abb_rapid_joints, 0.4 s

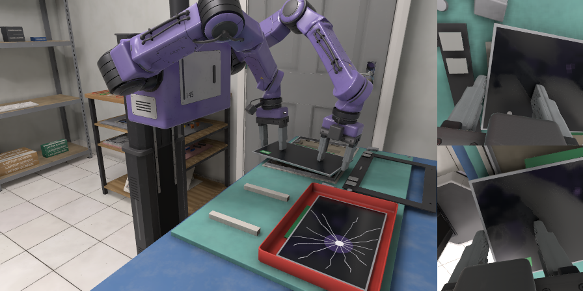R joints 120 -12 65 102 -52 -68 40, 325 125 54, 12 -2 -99, 98 -14 12, 61. L joints 124 4 30 83 -12 -68 -43, 527 95 56, -12 2 -99, -98 13 12, 61. Torso joints 713. Base. Camera 738 -745 400, -55 76 -35, 81 59 -1
T_ROB_R: MoveAbsJ [120.1,-12.4,64.6,101.8,-51.7,-68.4,39.7], vmax, fine, tool0;
T_ROB_R: g_MoveTo 61.0;
T_ROB_L: MoveAbsJ [124.5,3.7,30.0,82.9,-11.9,-67.8,-42.9], vmax, fine, tool0;
T_ROB_L: g_MoveTo 61.1;
Set_torso [713.2];
Set_base [0.0,0.0,0.0];

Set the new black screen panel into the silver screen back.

T_ROB_R: MoveAbsJ [119.8,-10.8,64.7,103.1,-53.8,-68.7,34.9], vmax, fine, tool0;
T_ROB_R: g_MoveTo 59.8;
T_ROB_L: MoveAbsJ [124.7,5.3,28.4,83.4,-9.7,-68.4,-40.2], vmax, fine, tool0;
T_ROB_L: g_MoveTo 60.0;
